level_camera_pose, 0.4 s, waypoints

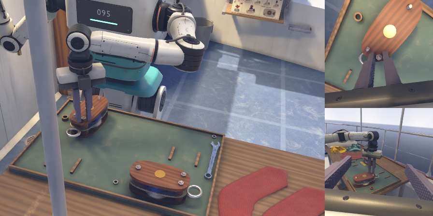R -459 438 1185, 61 7 -79, -79 7 -61, 128. L -184 684 900, 0 100 0, 91 0 41, 19. Base. Camera 770, 5 58 82, 100 -8 0
R385610546561507421421507439128 L454671475500600500591500541019 B500500500

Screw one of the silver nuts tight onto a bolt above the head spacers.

L454671475500600500530500596019
